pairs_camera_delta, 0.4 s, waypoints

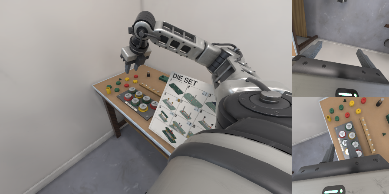R -68 -131 513, -30 41 86, 79 -40 47, 38. L -424 49 128, 0 76 65, -70 46 -55, 110. Base. Head -46 40. Camera 1264, 0 -76 -64

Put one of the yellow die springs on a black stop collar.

R: position x=+0 y=+0 z=+0 | L: position x=+1 y=+0 z=+0 | base forward=+87 left=+0 turn_left=+0.0 | head pan=+0.1 tilt=+0.0
